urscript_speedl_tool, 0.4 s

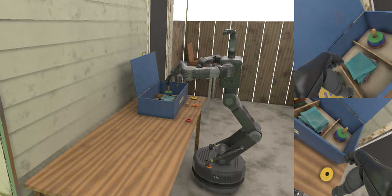R 509 596 2368, 20 98 -7, -92 21 34, 87, tips 15 -4 124, 21 98 125, 4 98 125, -12 98 122, -28 98 106. L 252 572 2147, 5 100 -3, 83 -6 -55, 79, tips 15 -1 125, 21 -95 126, 4 -95 125, -12 -96 121, -28 -96 107. Base. Camera 1572, 0 31 95, 100 -1 0

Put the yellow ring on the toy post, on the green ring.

speedl(in_tool([-0.001, 0.000, 0.006, -0.02, 0.01, 0.00]), a=5) # right
rq_move(25) # right
set_thumb([0.000, 0.000, 0.000]) # right
set_index([0.000, 0.000, 0.000]) # right
set_middle([0.000, 0.000, 0.000]) # right
set_ring([0.000, 0.000, 0.000]) # right
set_little([0.000, 0.000, 0.000]) # right
speedl(in_tool([-0.158, 0.108, -0.001, -0.05, 0.00, -0.14]), a=5) # left
rq_move(62) # left
set_thumb([0.000, -0.011, 0.001]) # left
set_index([0.000, 0.006, 0.000]) # left
set_middle([0.001, 0.006, 0.000]) # left
set_ring([0.000, 0.005, 0.000]) # left
set_little([0.000, 0.006, 0.001]) # left
set_base([0.000, 0.000, 0.000])
